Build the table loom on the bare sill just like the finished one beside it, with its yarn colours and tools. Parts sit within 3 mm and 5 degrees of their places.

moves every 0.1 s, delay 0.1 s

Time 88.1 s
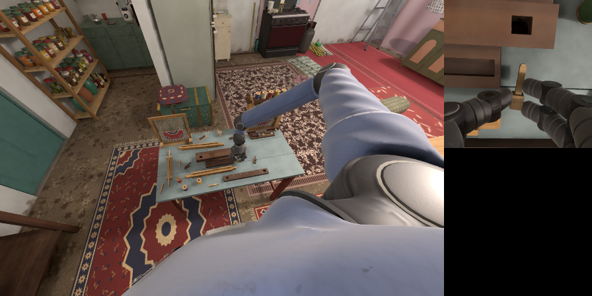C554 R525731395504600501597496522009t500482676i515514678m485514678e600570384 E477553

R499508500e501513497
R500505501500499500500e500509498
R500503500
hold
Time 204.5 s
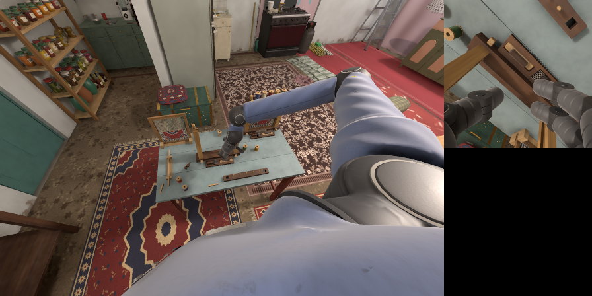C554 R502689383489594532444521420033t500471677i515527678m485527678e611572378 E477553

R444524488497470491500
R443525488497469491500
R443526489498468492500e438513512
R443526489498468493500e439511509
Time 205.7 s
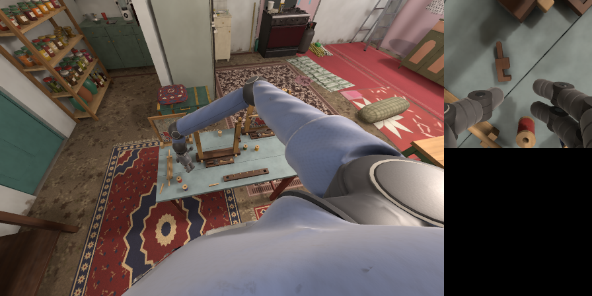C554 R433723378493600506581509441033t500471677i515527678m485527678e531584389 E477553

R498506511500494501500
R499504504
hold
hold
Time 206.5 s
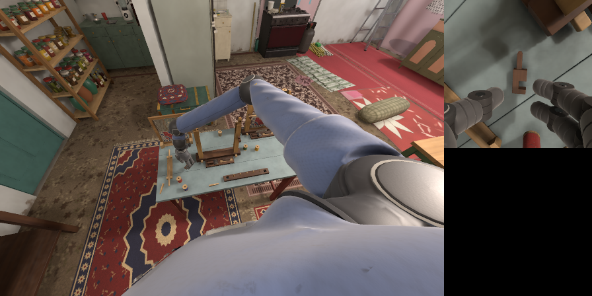C554 R431727383492600504585509448033t500471677i515527678m485527678e530586388 E477553

R498520500
R500510500
hold
hold
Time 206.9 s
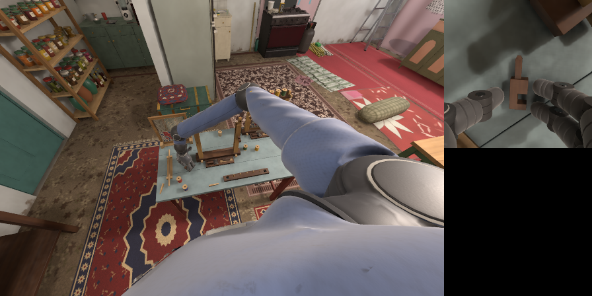C554 R431737383493600505585508448033t500471677i515527678m485527678e527591386 E477553

hold
R499500499m500501500
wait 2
R503499496500500500500
R507498494499500499500
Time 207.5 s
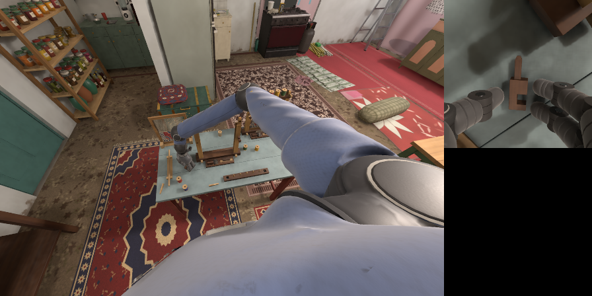C554 R431737383493600505585508448033t500471677i515527678m485527678e527591386 E477553

R510498493
R510499493499500498500
R510499492
R510499492499500498500
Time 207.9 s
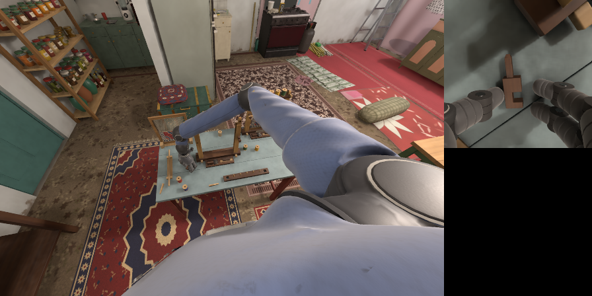C554 R435737381495600503585506448033t500471677i515527678m485527678e529591386 E477553

R511499492499500498500
R510499492499500498500
R510499492499500498500
R510499493499500498500
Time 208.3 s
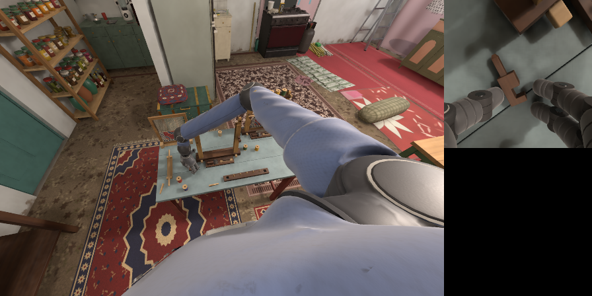C554 R440737378497600502586503448033t500471677i515527678m485527678e532591387 E477553

R510500493499500498500
R509500494499500498500
R505499496
hold
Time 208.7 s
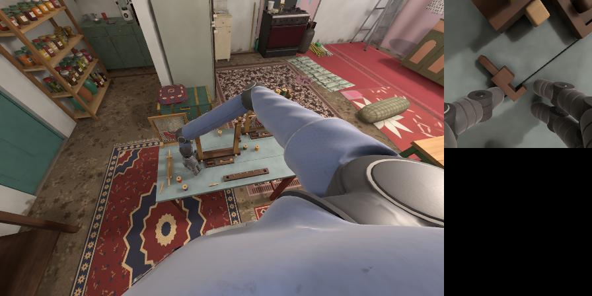C554 R444737375500600501586500448034t500471677i515527678m485527678e533591387 E477553

hold
R499495499500507500500
R499491499501516500500
R500486499501527500500e506504499
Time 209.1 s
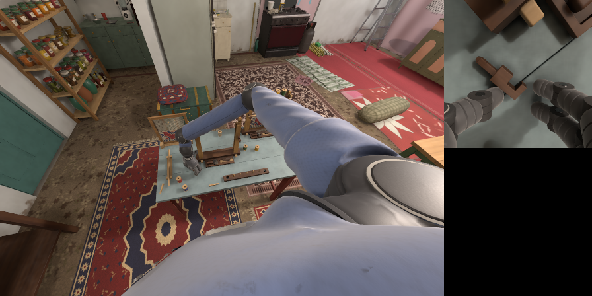C554 R445736375500600500581500442033t500471677i515527678m485527678e535592387 E477553

R500483500501536500500e507504499
R499480501502540500500
R499480500502542499500
R499480500502543500500
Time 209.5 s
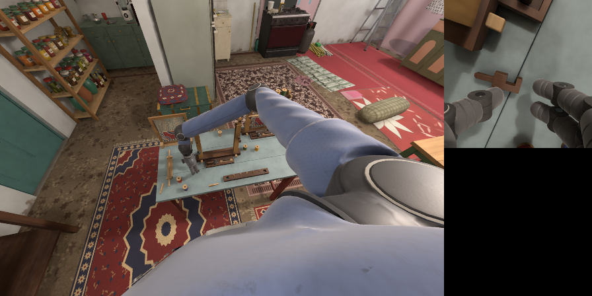C554 R444730375500600502547502412033t500471677i515527678m485527678e538593387 E477553

R499480500502542500500
R499481500502542500500e503504499
R499484500503543501500e502504499
R499487501503543501500
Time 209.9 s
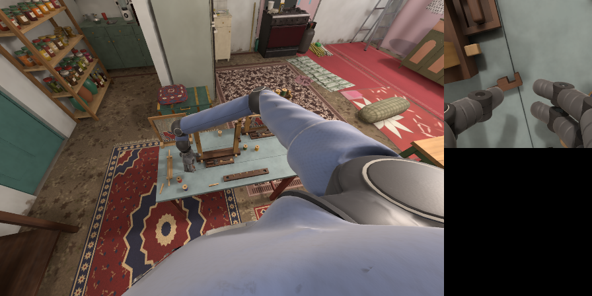C554 R444720376502600504475505403033t500471677i515527678m485527678e542596386 E477553

R499491501502542501500e500507497
R498498501503540501500e491490503
R498505502503537501500e486482506
R498509503502532501500e492496501
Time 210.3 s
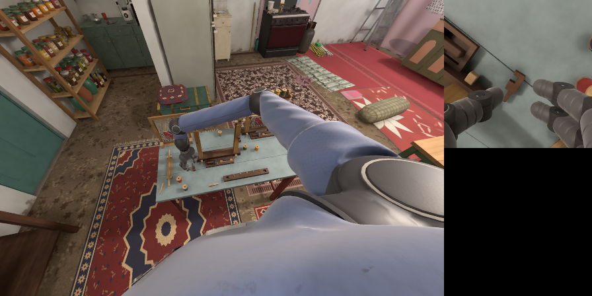C554 R444718377503600507427507432033t500471677i515527678m485527678e540595386 E477553

R499512501502525501500e499510496
R500512500502515501500
R501510500501508501500
R500506500
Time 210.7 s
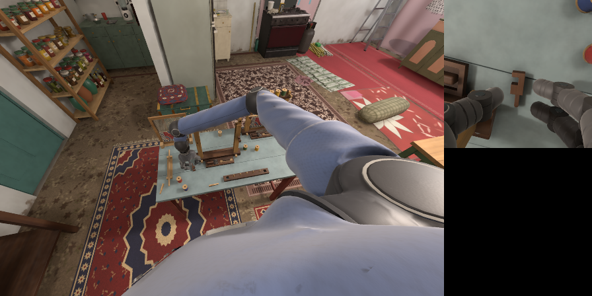C554 R444724378504600508407507464033t500471677i515527678m485527678e538596386 E477553

hold
hold
hold
R501512500
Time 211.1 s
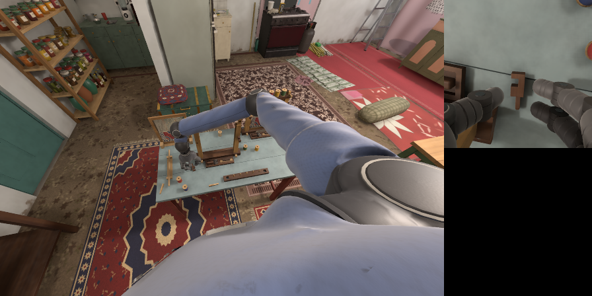C554 R444725378504600508406506467033t500471677i515527678m485527678e538598385 E477553

R501525502
R501527501
R501521501
R501511500
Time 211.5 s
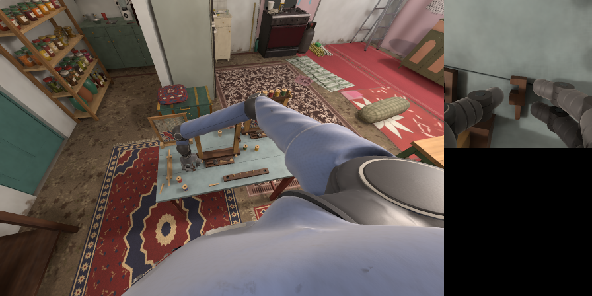C554 R444735380504600508406507467033t500471677i515527678m485527678e537604382 E477553

hold
hold
R496499497
R491499496499499500500i500501501
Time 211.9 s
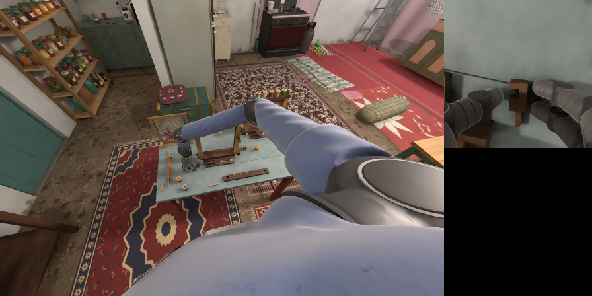C554 R444737380504600508406506467033t500471677i515527677m485527678e537604382 E477553

R488499495498499501500
R487499495498500501500e491500499
R487499494
R488499495499500501500i500502501
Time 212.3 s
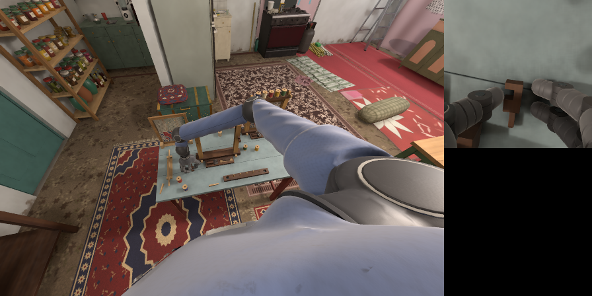C554 R439737378503600505406504466033t500471677i515526678m485527678e533604382 E477553

R488499495498500501500i500502501
R488499495498500501500
R488500495499500501500
R488500495499500501500
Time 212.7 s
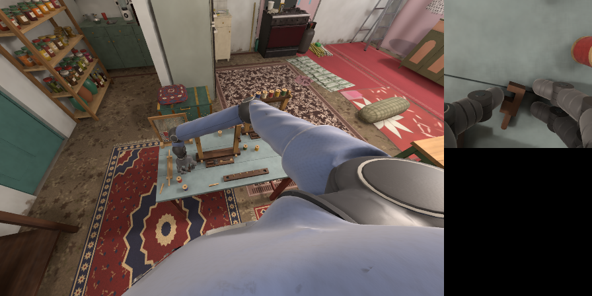C554 R434737376502600503406502466033t500471677i515527678m485527678e530605381 E477553

R488500495498500501500
R489499496
R493499497i500503500
Ri500503500
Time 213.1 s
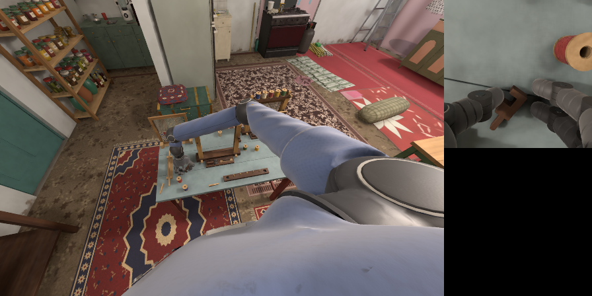C554 R430737375500600500406500466033t500471677i515526678m485527678e527606380 E477553

hold
hold
hold
R499499499
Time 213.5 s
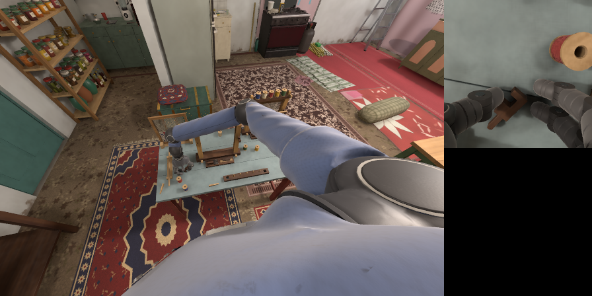C554 R429737374500600500406500466034t500471677i515528678m485527678e527607380 E477553

R499499500
Ri500500501
hold
hold
R501494500500508501500t500497500i500504500m500504500
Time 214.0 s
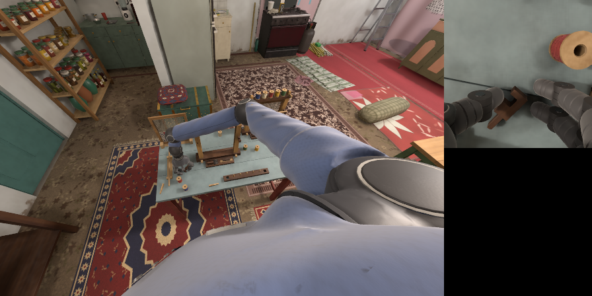C554 R429737375500600500406500466034t500471677i515528679m485527678e527606380 E477553

R501488501500518501500
R501482502500527501500i500502499m500503500e511500502
R501478503500533502500
R501479503500532502500
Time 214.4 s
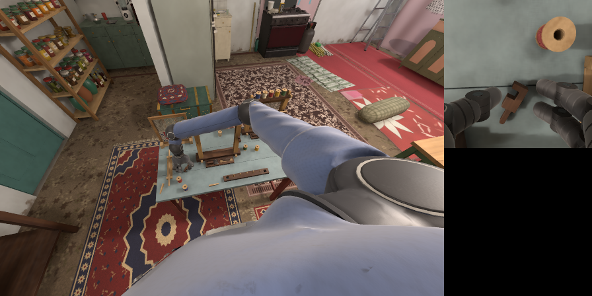C554 R429731376498600500400498496040t500468677i515531678m485530678e530607380 E477553

R501484502500526501500
R500494501500517501500
R500502500500509501500
R500503499500505500500
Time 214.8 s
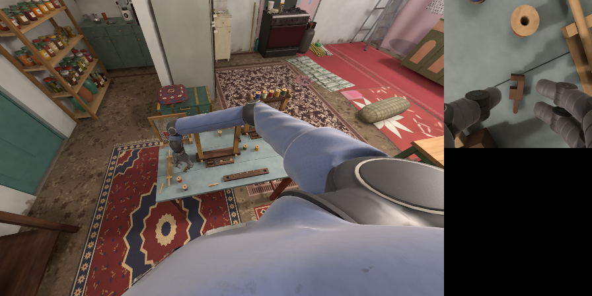C554 R429727377496600501405496530040t500468677i515531678m485531678e535608380 E477553

hold
hold
hold
R499511499500499500500
R499522499
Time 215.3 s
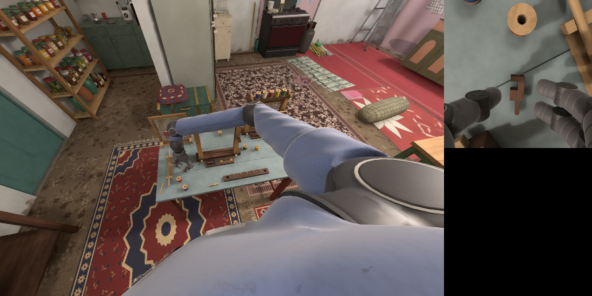C554 R429728377496600501406496533040t500468677i515531678m485531678e535610379 E477553

R499524499e495509494
R499518499
R500509499
hold
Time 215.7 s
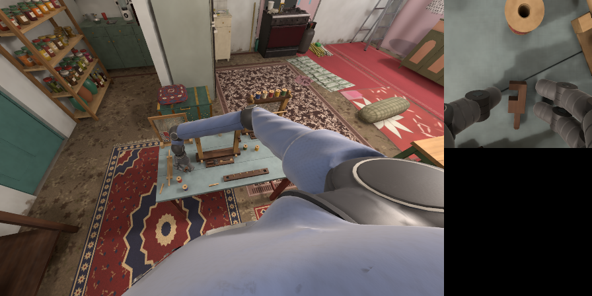C554 R429737377496600501405496532040t500468676i515531678m485531678e534613377 E477553

R500502499501500501500
R499502499
Rt500499501
Rt500503500i500496500m500496500
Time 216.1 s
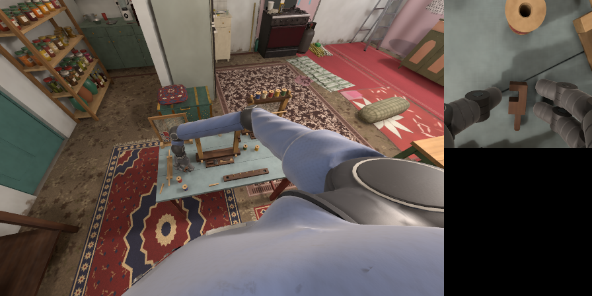C553 R429737378496600501405496532039t500469676i515531678m485531678e533613378 E477553

R500501499t500504500i500495500m500495500
R500500499
R499500499t500504500i500495500m500495500
Rt500504500i500495500m500495500
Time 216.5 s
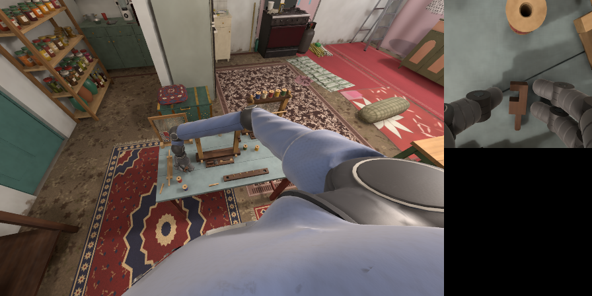C553 R429737378497600501405496532033t500471676i515526678m485526678e533613378 E477553

Rt500504500i500495500m500495500
Rt500504500i500495500m500495500
Rt500504500i500495500m500495500
Rt500504500i500495500m500495500
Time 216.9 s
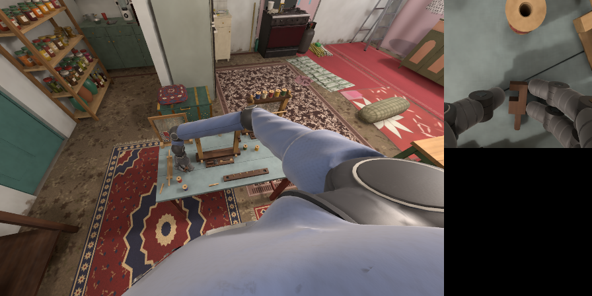C553 R429737377496600501405496532025t500473676i515520678m485520678e533613377 E477553

Rt500505500i500495500m500495500
Ri500495500m500495500
Rt500499500i500495500m500499500
Rt500501500i500499500m500499500
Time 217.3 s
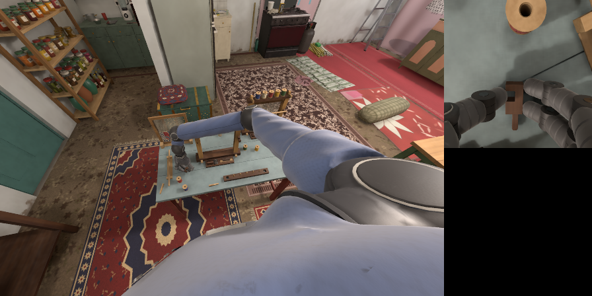C553 R429737377496600501405496532018t500475677i515516678m485516678e534613378 E477553

Rt500506498i500498498m500496498
Rt500511497i500495498m500493497
R499498499t500514496i500493497m500491497
R500488499500499500500t500512496i500493497m500491497
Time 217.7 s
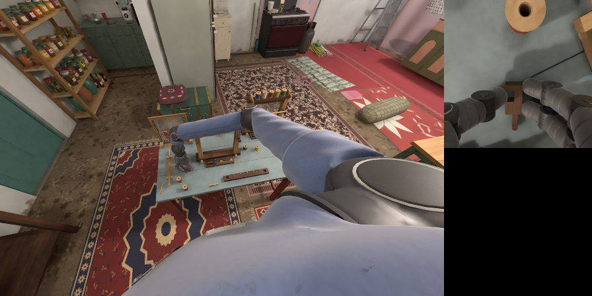C554 R429737377496600501405496532016t500476676i515514678m485515678e534613377 E477553

R504474499500497500500i500492497
R514458500500493501500m500490496
R525448500500488500500e530470517
R532443501500484500500e533464518
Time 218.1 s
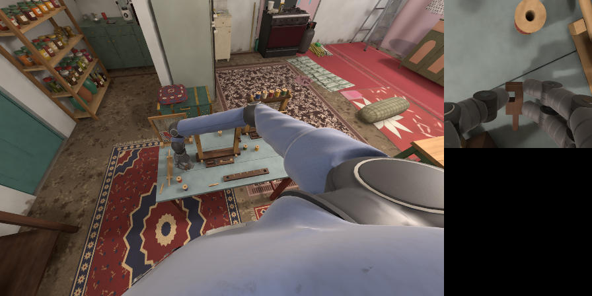C554 R434724377495600501403495525015t500478676i515514678m485515678e543604383 E477553

R534443501500482499500e535464516
R535444501499482499500e535465513
R533446501499482499500e534464511
R528454501499485499500e525458511
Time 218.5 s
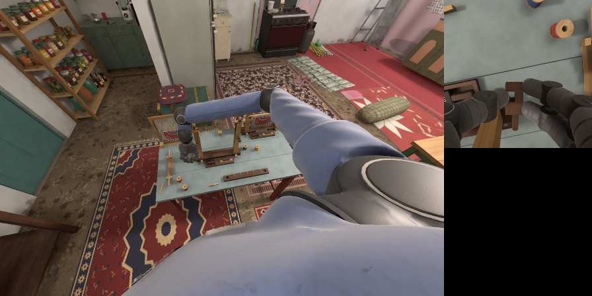C554 R447702378495600501400495502015t500478676i515514678m485515678e555592388 E477553

R523462501499488499500e517450512
R516471503499491499500e510453510
R510480504499494499500e505463507
R505487505500496499500e501472505
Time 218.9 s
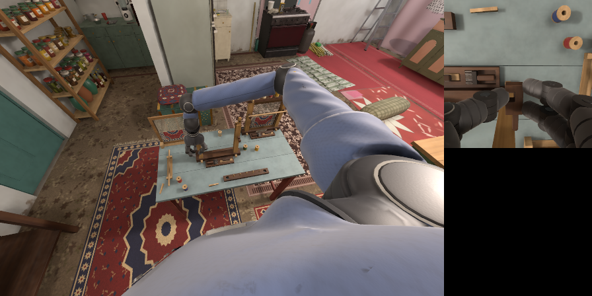C554 R458685380495600500402495482015t500478676i515514678m485515678e564569393 E477553

R502492506e500482503
R500496505499499500500e500492501
R500498504
hold
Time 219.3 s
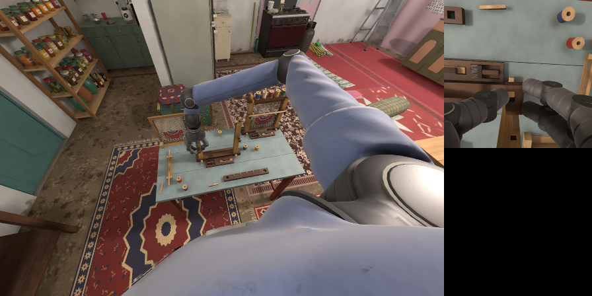C554 R459683382495600499402495479015t500478676i515514678m485515678e564563394 E477553

hold
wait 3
R499499498
hold
hold
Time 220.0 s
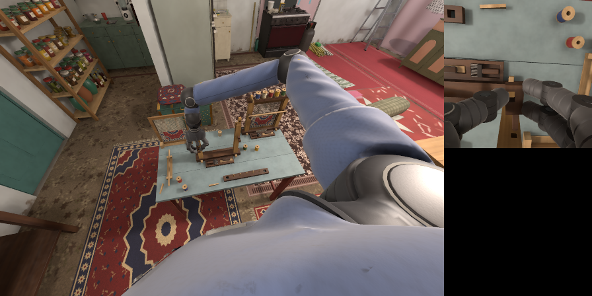C554 R459682382495600499402495479015t500478676i515514678m485515678e564564394 E477553

hold
R499498500501501500500
R498499502501503499500
R498499503501504499500
R497499504501504500500
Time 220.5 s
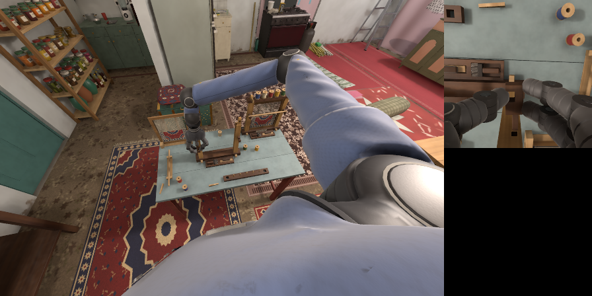C554 R458682383496600500402496482015t500478676i515514678m485515678e563564394 E477553

R498499504
R499499504501501500500
R499499504
R498498504
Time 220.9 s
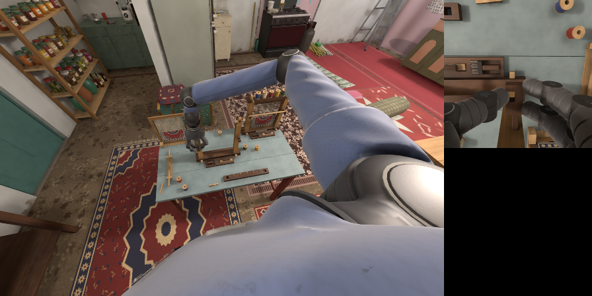C554 R458683386496600501401496485015t500478676i515514678m485515678e563564394 E477553

R498498504
R498499504
R498499504
R498499504
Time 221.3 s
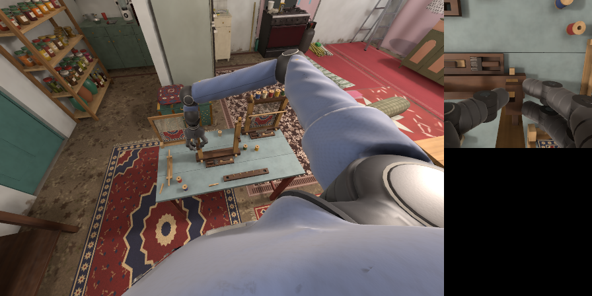C554 R457683388496600501401496485015t500478676i515514678m485515678e562564394 E477553

R499499504
R499499504
R499498502
R499498498
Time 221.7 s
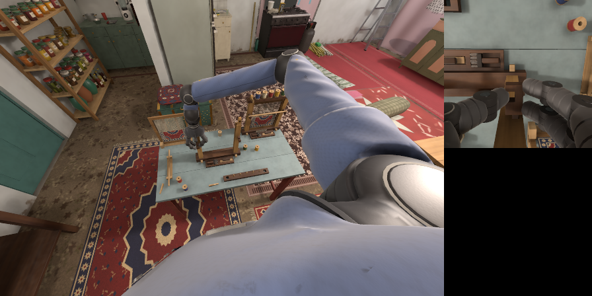C554 R457683391496600501401496485015t500478676i515514678m485515678e562564394 E477553

R500499495
R500499495
R500499496
R500498497
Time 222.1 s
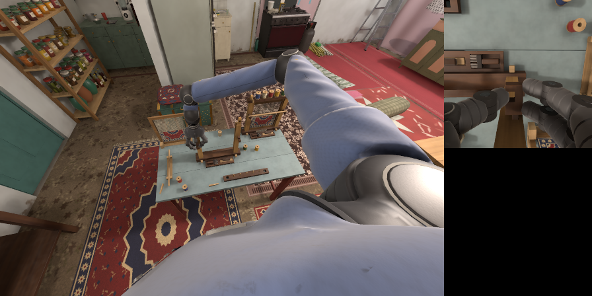C554 R457683389496600501401496485015t500478676i515514678m485515678e562564394 E477553

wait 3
Rt500505498i500496498m500495498
Rt500501500i500499500m500499500
Rt500499500i500501500m500501500
Rt500498500i500503500m500503500
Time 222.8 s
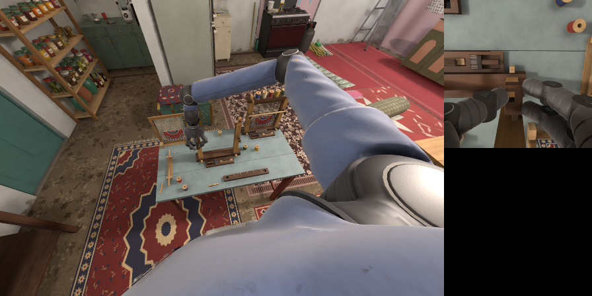C554 R457682389496600501401496485017t500476677i515515678m485516678e562564394 E477553

Rt500497500i500504500m500504500
Rt500494500i500511500m500510500
hold
Rt500498500m500506500
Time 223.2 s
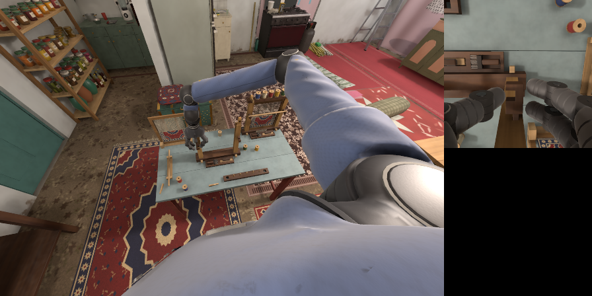C554 R457682389496600501401496485028t500472677i515522678m485523678e562564394 E477553

Rt500501500
hold
hold
hold
R502490496501501503500
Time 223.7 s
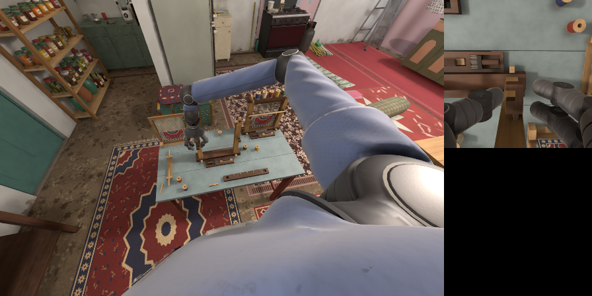C554 R457682389496600501401496485033t500472677i515527678m485526678e562564394 E477553

R504483495502501507500e529494497
R507489496503503514500e549494493
R508499497504504520500
R510504497504505523500
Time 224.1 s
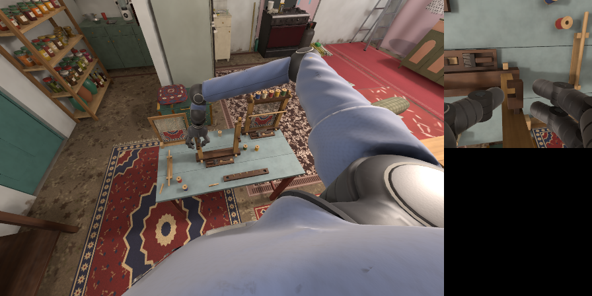C554 R459679388477597506403478488033t500472677i515527678m485527678e582563391 E477553

R510505498504505525500
R510506498504505525500
R509507498504505526500e574530458
R510508497504505528500e569529454
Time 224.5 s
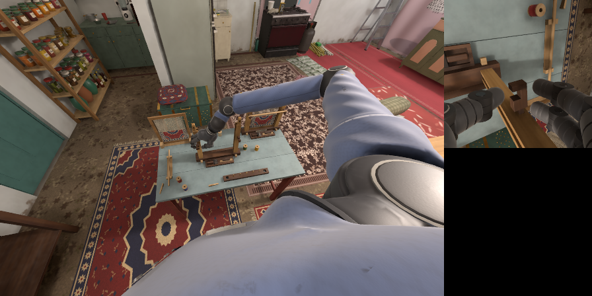C554 R461680387449585512414449493033t500472677i515527678m485527678e605572381 E477553

R511508498504504529500e560529454
R511508498504504529500e547529458
R510508499503504529500
R510508499503503530500
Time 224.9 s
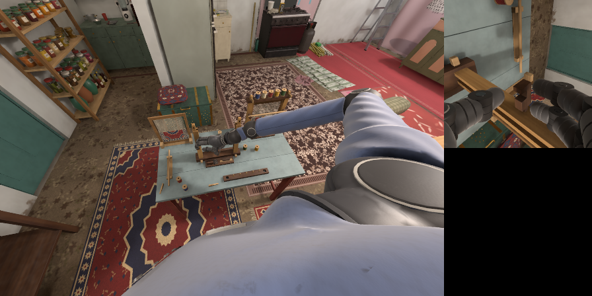C553 R464684387418553520445417496033t500472677i515527678m485527678e631587361 E477553

R509509498503503530500
R509510497503503529500
R508510497502502526500
R506507497502501521500e490536487
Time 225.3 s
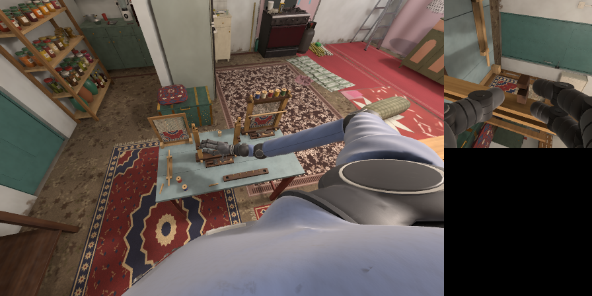C553 R468686387404516523482402495033t500472677i515527678m485527678e633603351 E477553

R502505498502501516500e488529492
R498503498501501511500
R497502499501501507500
R496501499
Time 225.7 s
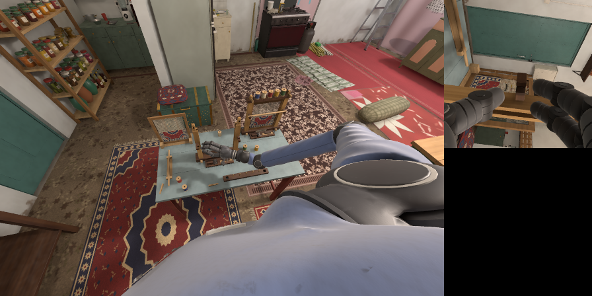C553 R468688387403499524500400494033t500472677i515527678m485527678e629612349 E477553

R496499499500500502500
hold
hold
R499499499
